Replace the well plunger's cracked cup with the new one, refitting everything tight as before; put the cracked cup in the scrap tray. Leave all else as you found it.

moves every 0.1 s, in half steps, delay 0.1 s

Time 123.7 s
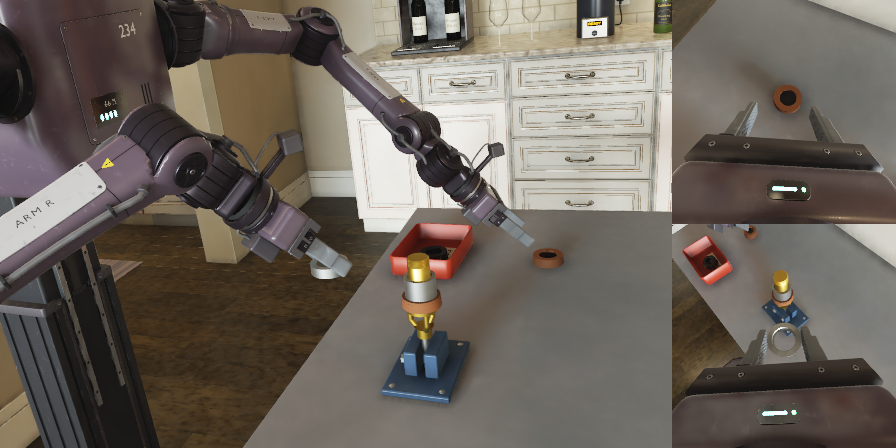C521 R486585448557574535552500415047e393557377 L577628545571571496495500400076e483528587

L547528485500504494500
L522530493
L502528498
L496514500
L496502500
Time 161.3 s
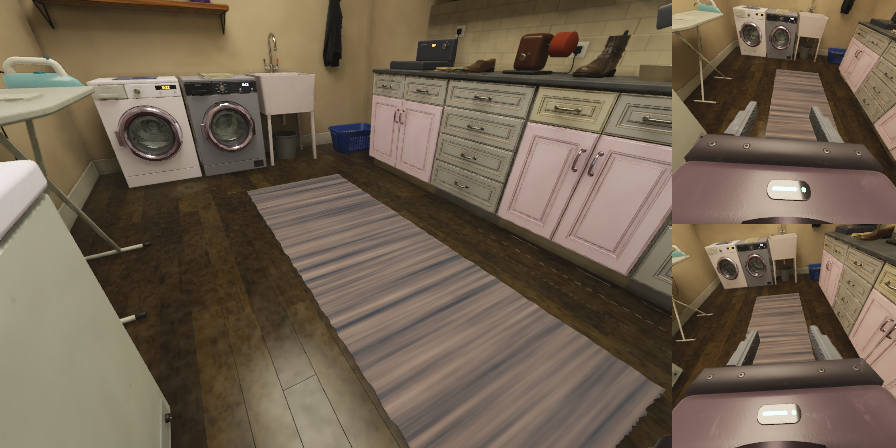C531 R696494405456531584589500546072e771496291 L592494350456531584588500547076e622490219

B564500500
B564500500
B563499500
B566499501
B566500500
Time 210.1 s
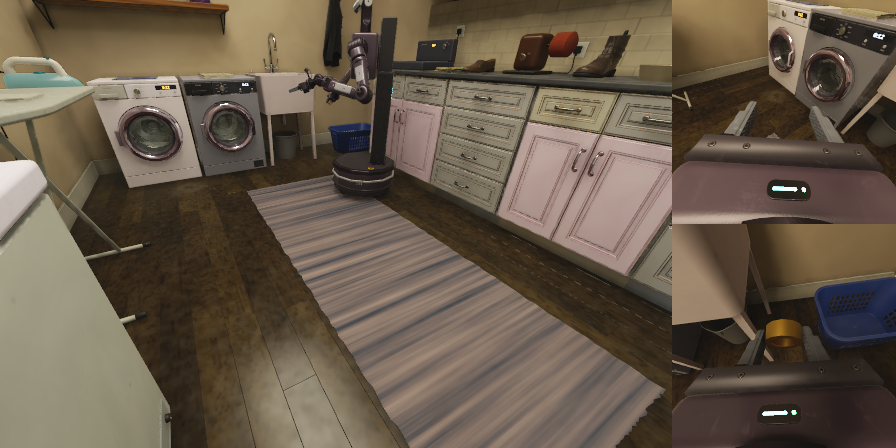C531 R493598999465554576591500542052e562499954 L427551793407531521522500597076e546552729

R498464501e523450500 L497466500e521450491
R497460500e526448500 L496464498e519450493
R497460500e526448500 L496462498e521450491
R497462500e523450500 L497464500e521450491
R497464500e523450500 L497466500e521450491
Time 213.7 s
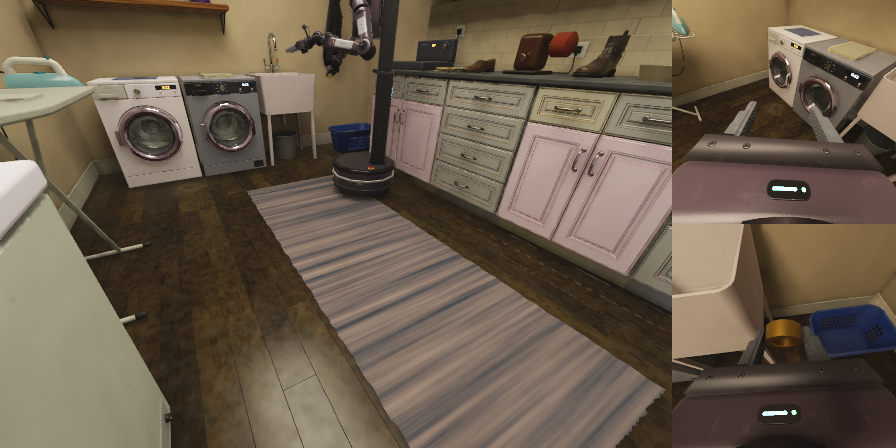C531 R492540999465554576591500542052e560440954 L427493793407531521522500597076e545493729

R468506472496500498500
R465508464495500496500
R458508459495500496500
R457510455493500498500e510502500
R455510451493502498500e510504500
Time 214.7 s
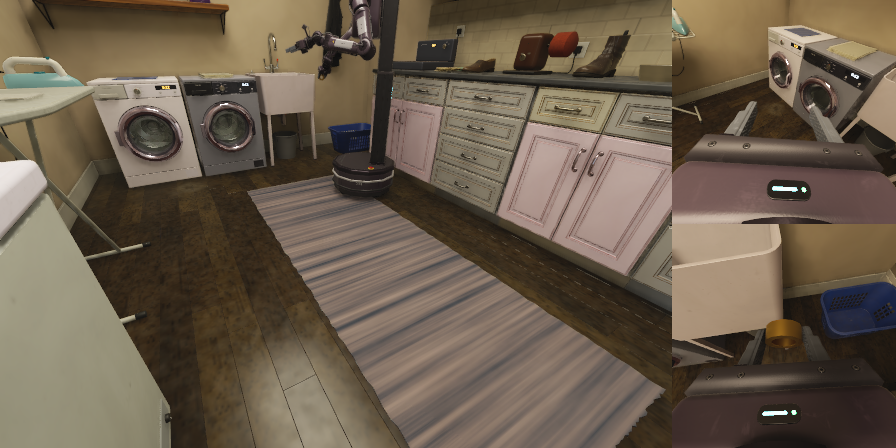C531 R473543989470565570592501539052e548446952 L427493792407531521522500597076e545493730

R460506442488506494500
R464504440488508494500
R461502437486512495500
R461502434484514495500
R462502431479516493500
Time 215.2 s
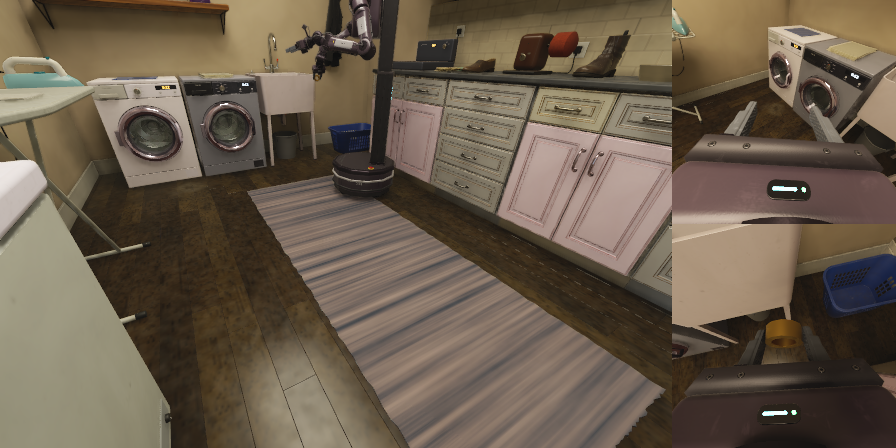C531 R463544972479575563595500532052e538453947 L427493793407531521522500597076e545492730

R461500424475520494500e471524479
R460498412469526493500
R462498405462534494500e448506469
R461492407456540496500e447476478
R463486407452544500500e463468488
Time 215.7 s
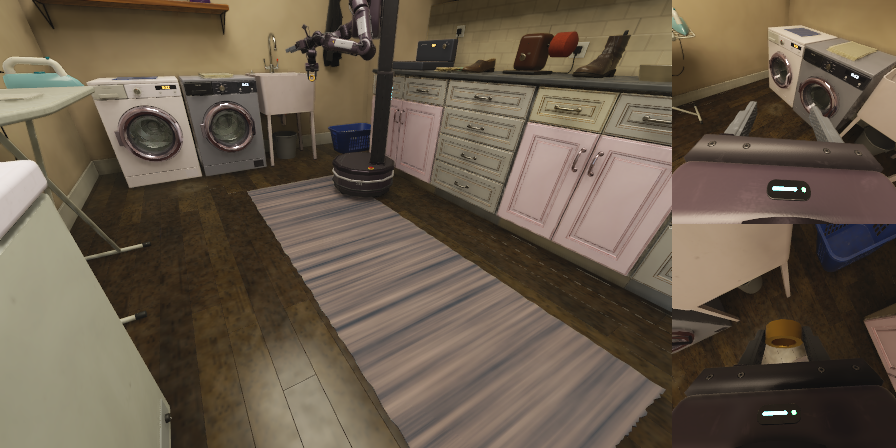C531 R453543947497592539600501505052e517458934 L427493792407531521522500597076e545493730

R462480398442556507500e488478501
R461478401440562514500e517500515
R466476423447554516500e544520527
R471480446459542516500e559532530
R474482460468536517500e568538529
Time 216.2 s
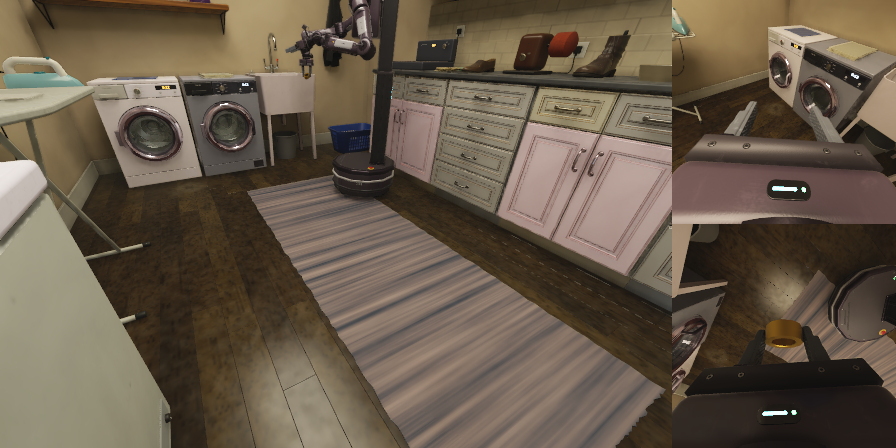C531 R445537923497600493591500459052e514458932 L427493792407531521522500597076e546492729

R475482464473532518500e571542523
R476480466475534520500e579538527
R473474462471540525500
R472470461470542530500
R473466462473542531500
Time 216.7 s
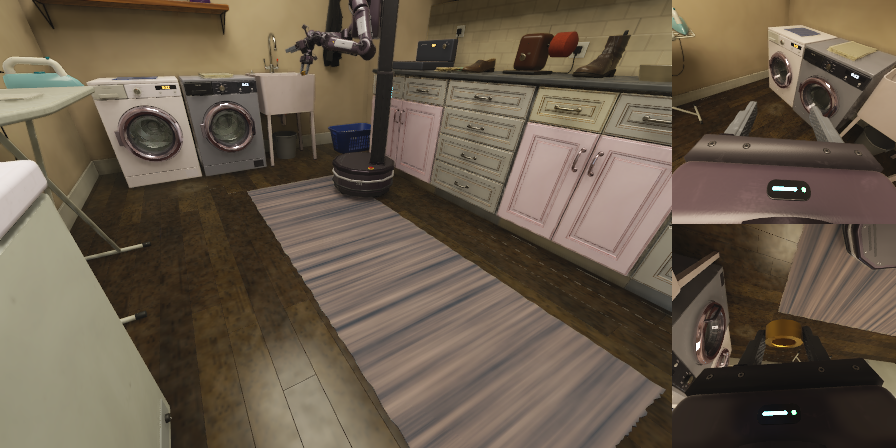C531 R439530911467590471568501427052e532470937 L427493792407531521522500597076e546492729

R476464466478538530500e601514526
R478464469480536530500e594508521
R478462472483536531500
R480458477486534531500
R482456483489532529500
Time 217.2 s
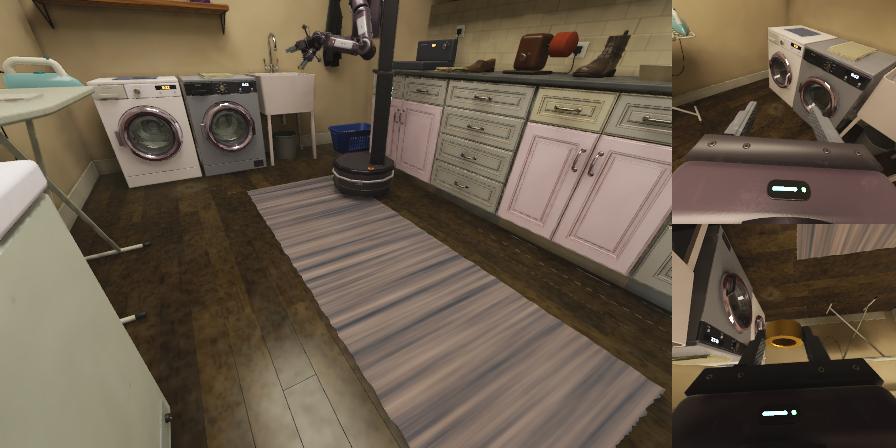C531 R434520903436572472540500408052e547475938 L427493792407531521522500597076e545492730

R484458489492532526500
R487458493494528525500
R490458497496526524500
R494460502499524521500e551508494
R496462508499522518500e545510490
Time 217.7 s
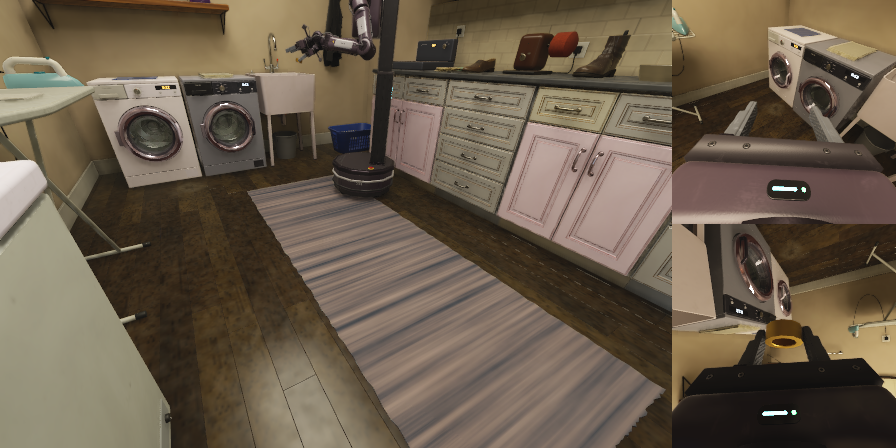C531 R432506899414549491510500401052e560480934 L427493792407531521522500597076e545492730

R497462512499520516500e541508491
R498466514500518513500e538504493
R499470516501518512500e536502495
R501472517501516512500e535500496
R502476516500514510500e534498499
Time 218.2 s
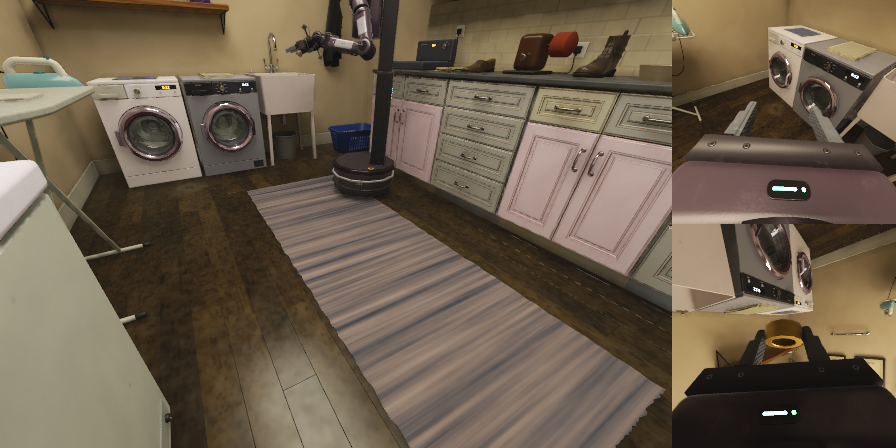C531 R432496902408538506494500400052e563484931 L427493792407531521522500597076e545492730

R502478516501512507500e533496500
R502484516501510504500e531496501
R501486514501508504500e530494502
R501490512501506504500e529492505
R499494508502504503500
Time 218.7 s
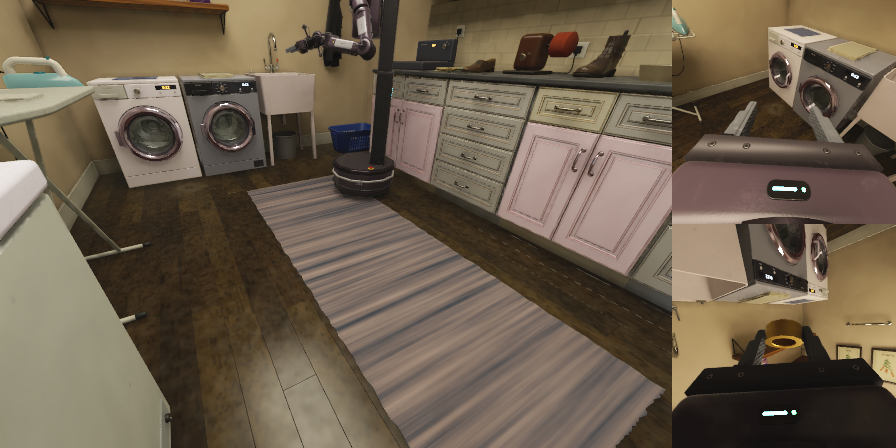C531 R434490906407532516483500401052e565486928 L427493792407531521522500597076e545492730

R498500504501502502500
R497502502
hold
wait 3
R496504501
R494508502
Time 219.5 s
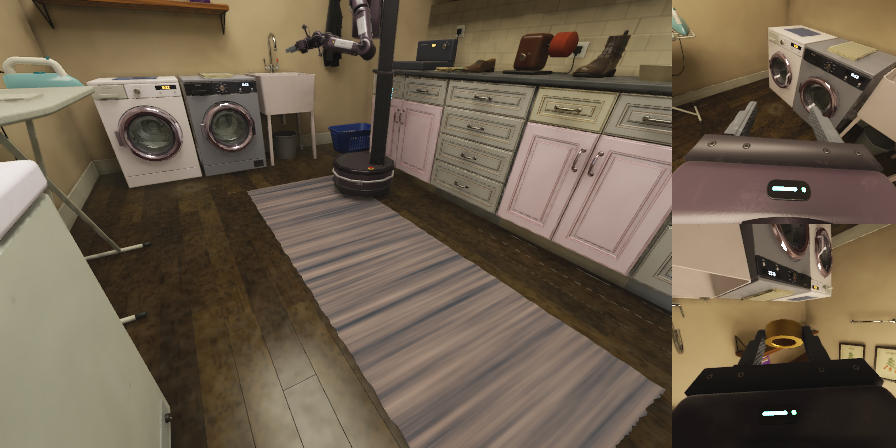C531 R434489907407531518481500402052e565486928 L427493792407531521522500597076e545492730

R494508502
hold
R496502501
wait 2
B501500502
B503500505
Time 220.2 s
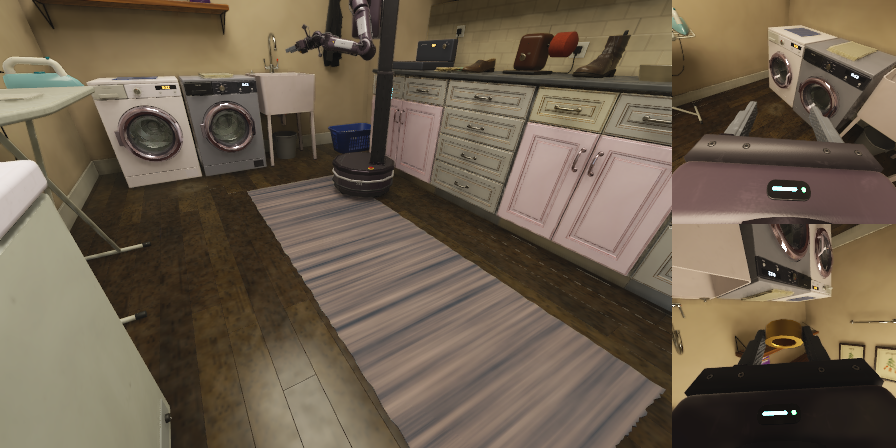C531 R434489907407531518481500402052e565487928 L427493792407531521522500597076e545492730

B506500510
B509500515
B513500520
B515500525
B518501529
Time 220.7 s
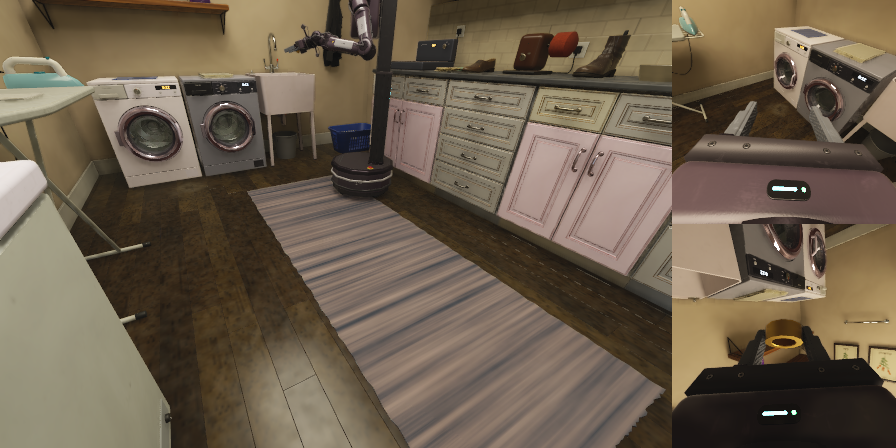C531 R424489901406531512487500401052e552487929 L424493786406531516517500599076e546492730

B521501533
B524501537
B526502541
B529502545
B532502549
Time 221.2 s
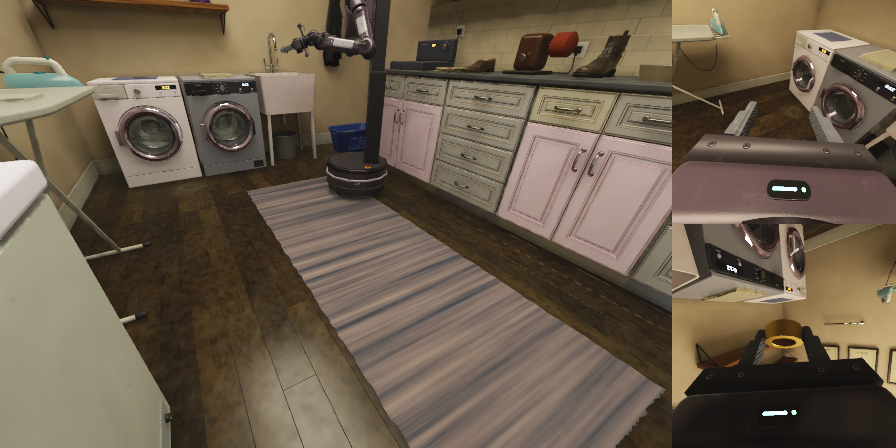C531 R404490885405531500500500400052e530487928 L419493771405531503504500600076e548492730

B534502553
B535502558
B536502563
B537502567
B538503569
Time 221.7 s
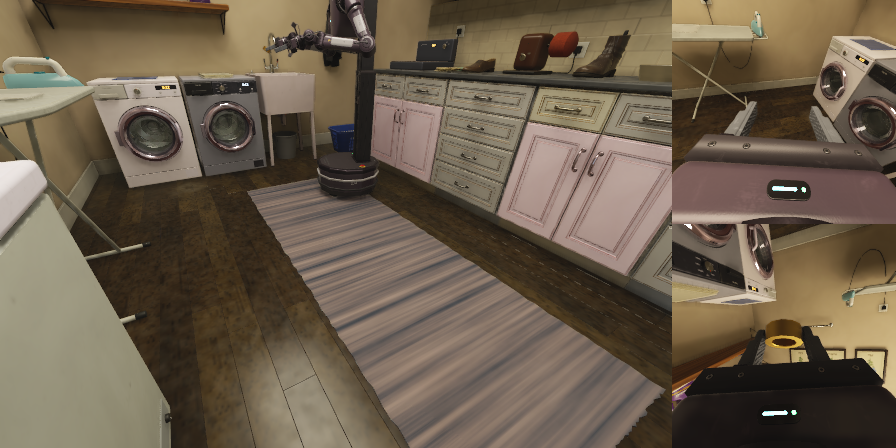C531 R375490851407531480521500402052e489487920 L414494742407531483482500598076e551490729

B539503571
B542503574
B546503578
B546503578
B546503578
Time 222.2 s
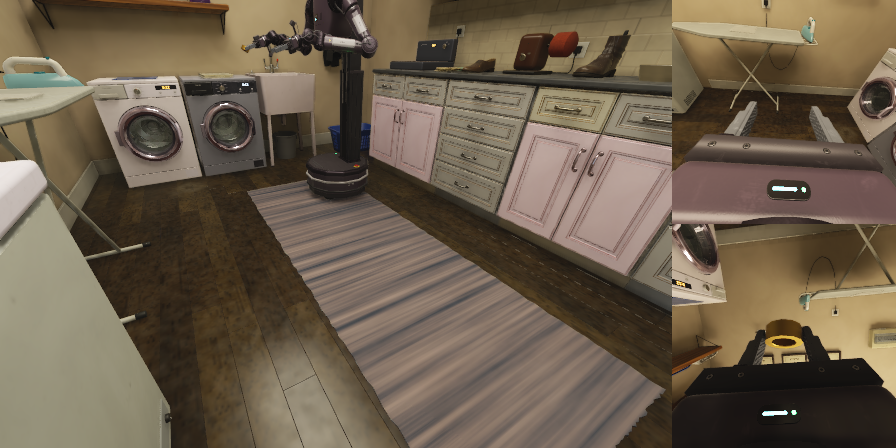C531 R350490797416531455548500412052e442485900 L418494704415532458456500590076e554490733

B547503580
B548503582
B549504583
B549504583
B549504584
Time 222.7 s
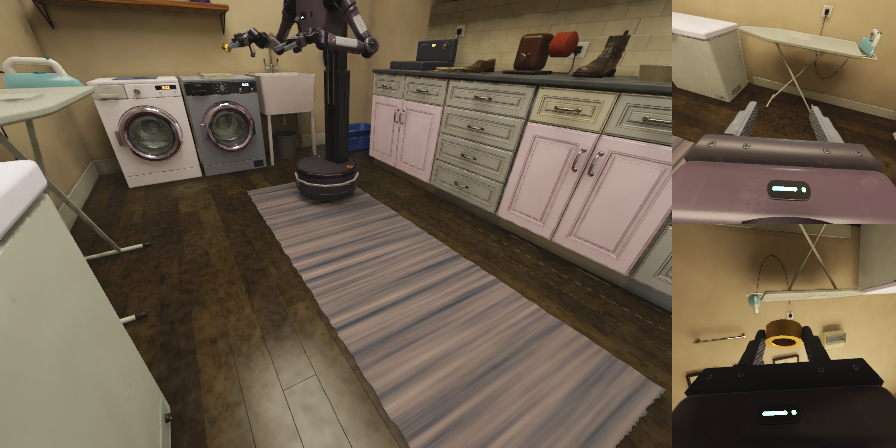C531 R341490728437531429575500434052e389485850 L437494664435532431428500569076e555491737

B550504584
B550504584
B549503583
B549503583
B549504582
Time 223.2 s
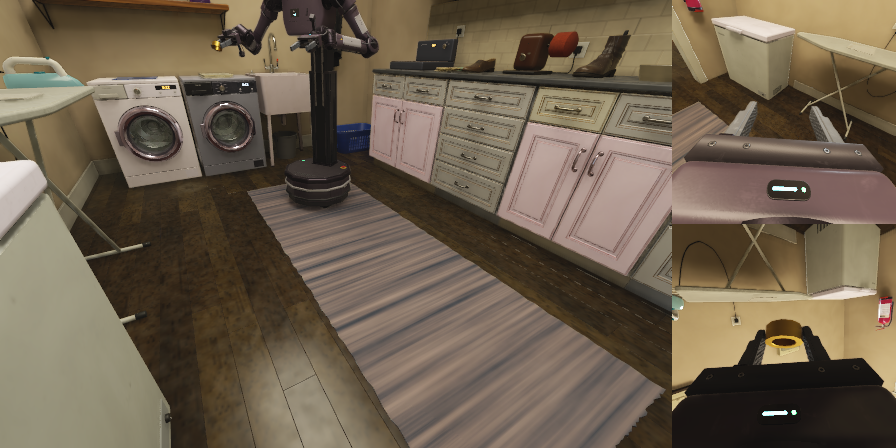C531 R355490663463531412592500461052e360485794 L466494633460531414409500542076e555491740

B547504580
B546503579
B546503578
B545503575
B543503572
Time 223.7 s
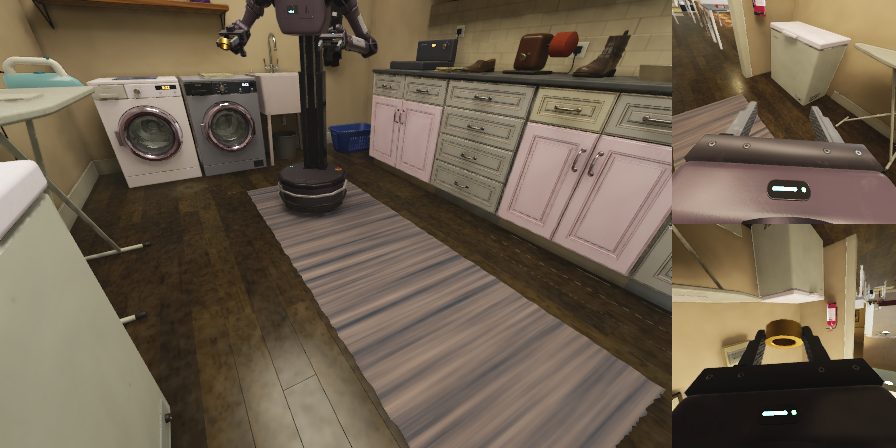C531 R383490614489531406599500489052e352485747 L499494616486531406401500515076e554491743

B541503570
B540502568
B538502565
B536502561
B534502557
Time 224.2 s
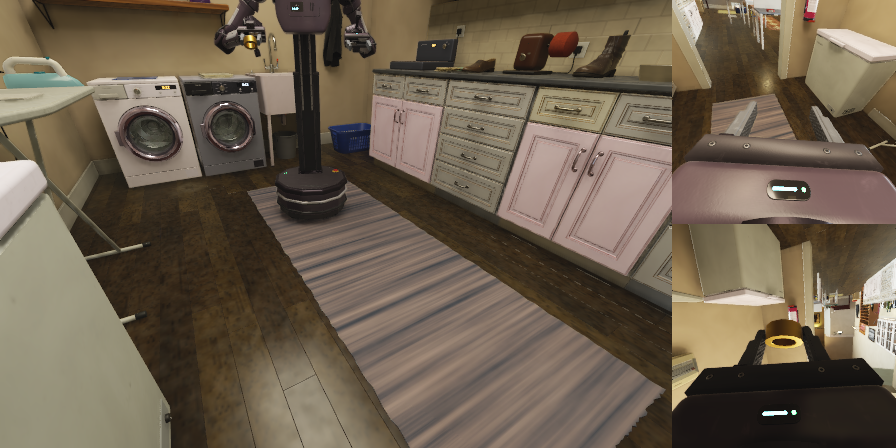C531 R426490572517531406598500518052e359485686 L536494607514531406401500486076e552491745

B532501554
B530501551
B527501546
B525501542
B523501538
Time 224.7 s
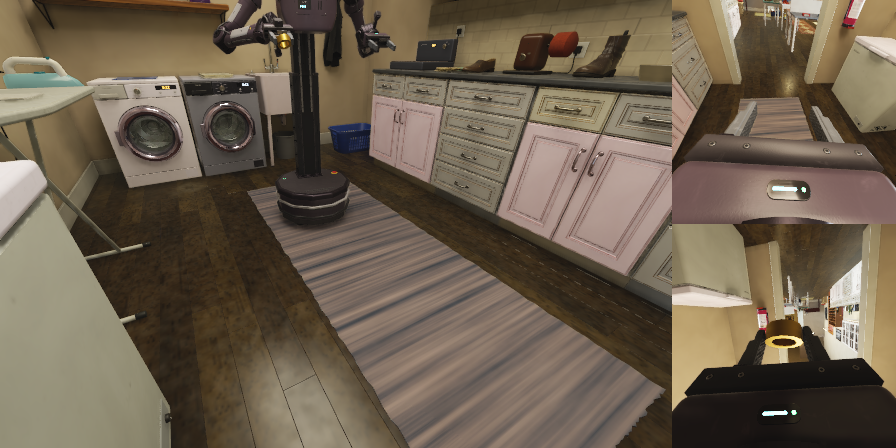C531 R458490553534531411594500535052e369485657 L560494608530531410405500468076e551491746

B520501534
B517500529
B514500524
B512500519
B509500515
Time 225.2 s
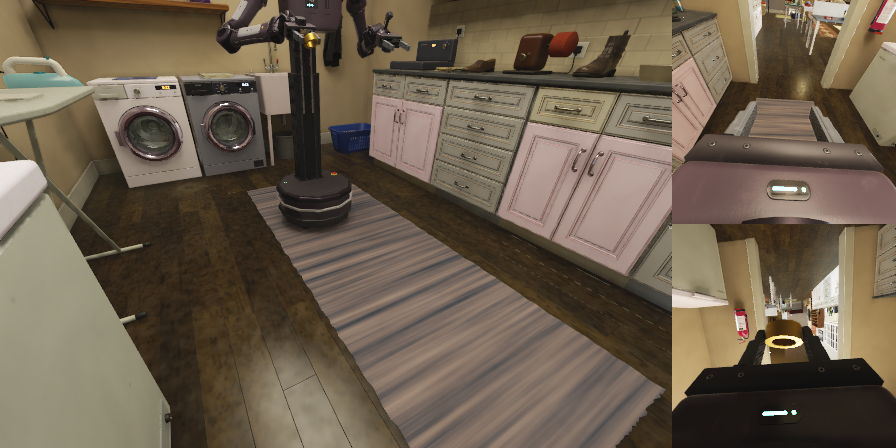C531 R484490543545531416588500548052e382485634 L577494611542531415410500456076e549490747

B506500510
B503500505
hold
B503500500
B507500500
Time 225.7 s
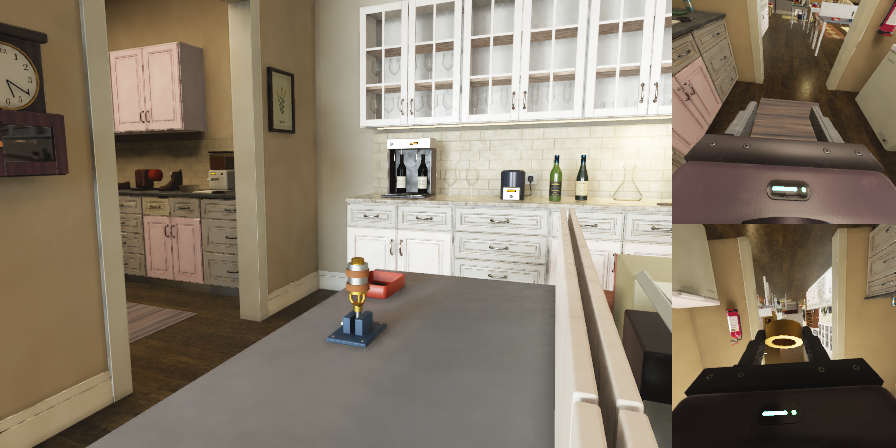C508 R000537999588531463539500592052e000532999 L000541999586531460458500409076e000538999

B511500500
B515500500
B519500500
B522500500
B525500500
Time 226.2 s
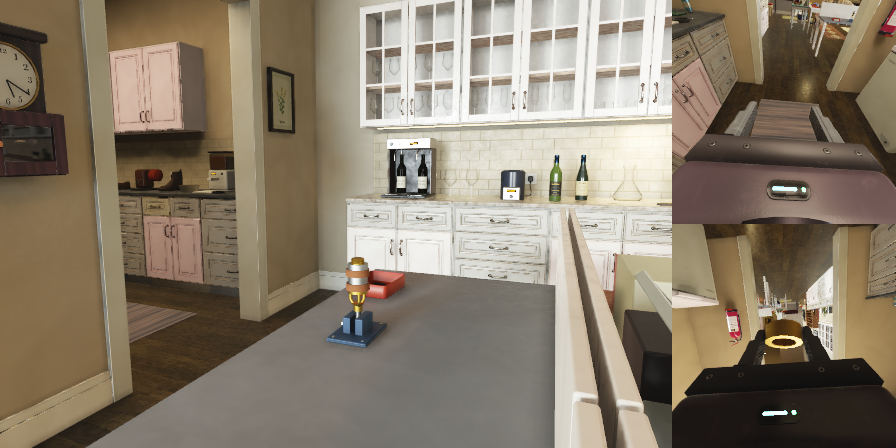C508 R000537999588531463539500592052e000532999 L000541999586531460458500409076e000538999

B529500500
B532500500
B535500500
B538500500
B540499500
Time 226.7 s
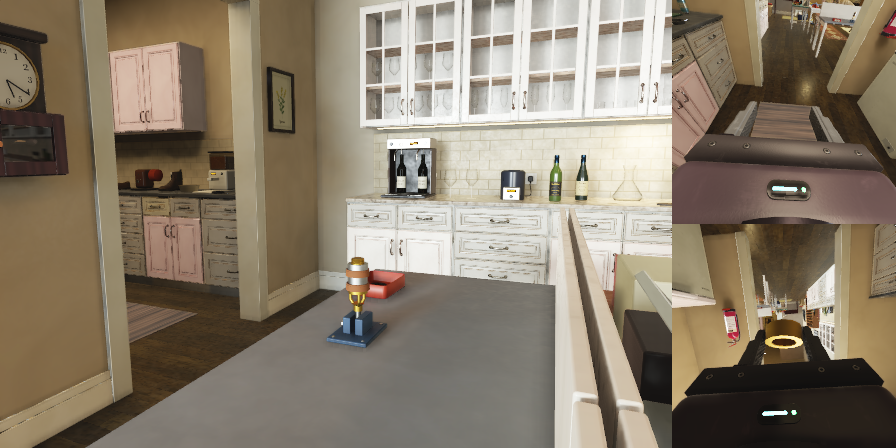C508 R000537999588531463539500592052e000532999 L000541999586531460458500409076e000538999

B543499500
B546500500
B549500500
B550500500
B552500500
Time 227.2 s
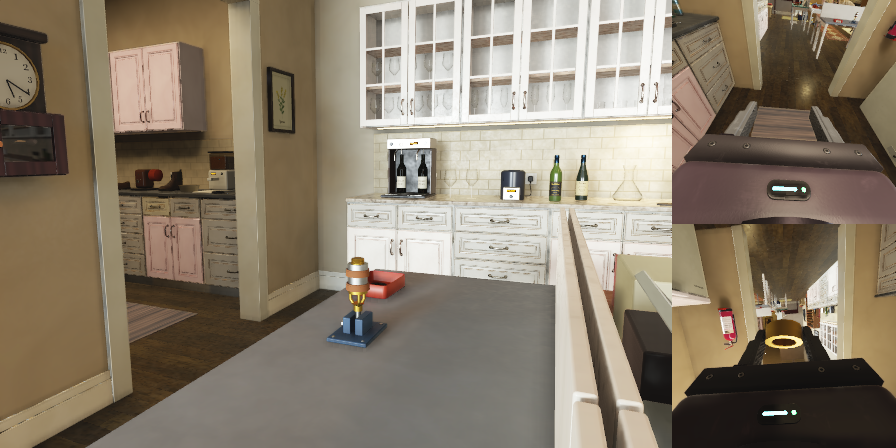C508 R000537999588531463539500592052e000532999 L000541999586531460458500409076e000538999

B554500500
B556499500
B557499500
B558500500
B559500500
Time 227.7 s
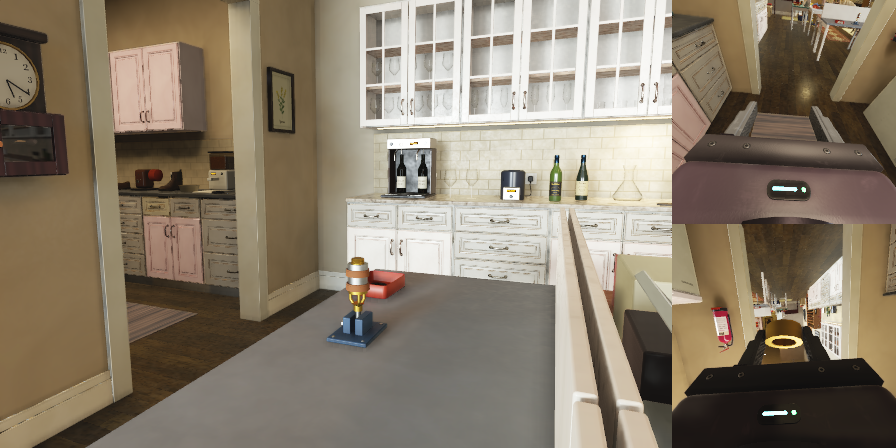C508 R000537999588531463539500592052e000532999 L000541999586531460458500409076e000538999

B559500500
B560500500
B560499500
B560499500
B560500500
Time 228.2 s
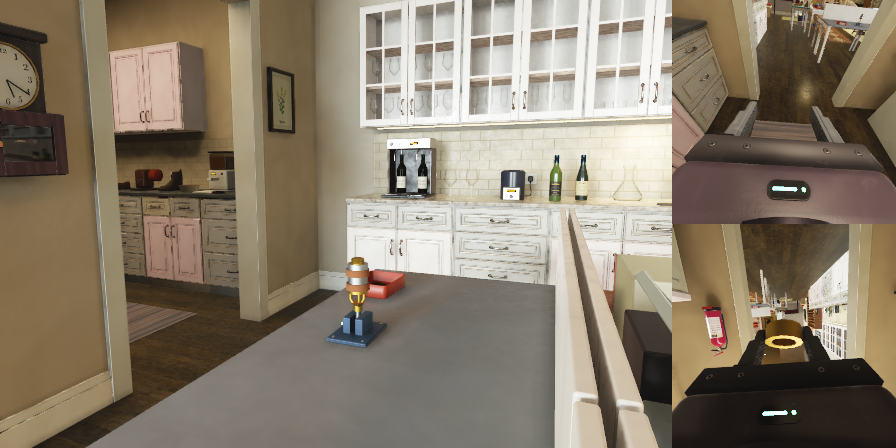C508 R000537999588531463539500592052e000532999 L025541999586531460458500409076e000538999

B560500500
B559500500
B558500500
B557499500
B555499500
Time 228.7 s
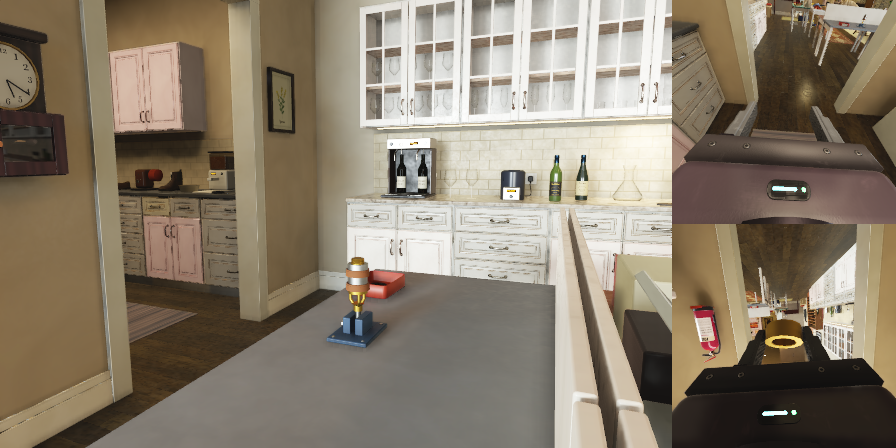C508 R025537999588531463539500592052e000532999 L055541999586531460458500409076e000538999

B553500500
B552500500
B550500500
B548500500
B545500500
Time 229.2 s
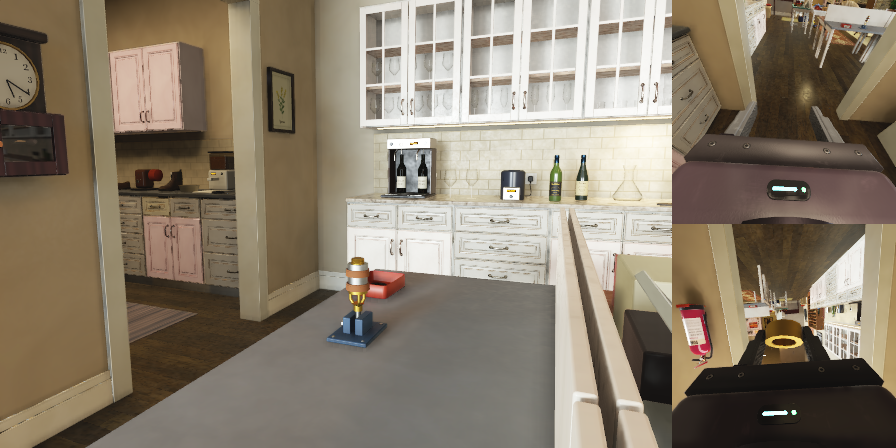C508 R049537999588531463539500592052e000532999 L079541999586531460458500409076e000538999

B543499500
B540499500
B537500500
B534500500
B532500500
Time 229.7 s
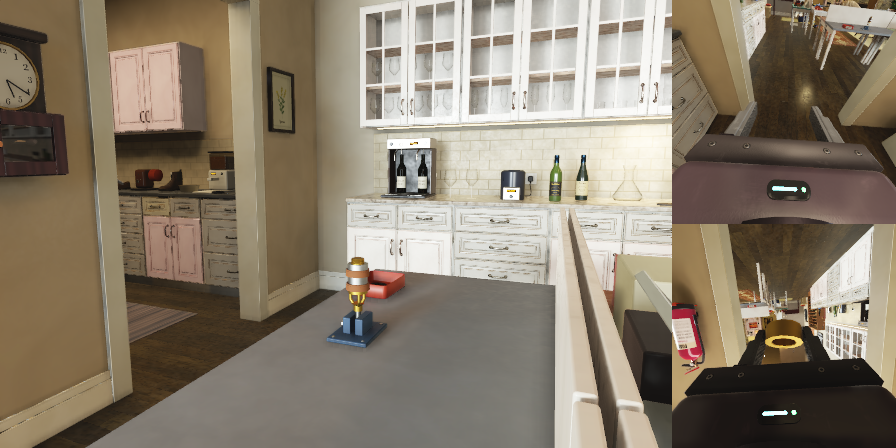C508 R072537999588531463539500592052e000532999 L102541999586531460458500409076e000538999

B528500500
B524500500
B521500500
B518500500
B514500500
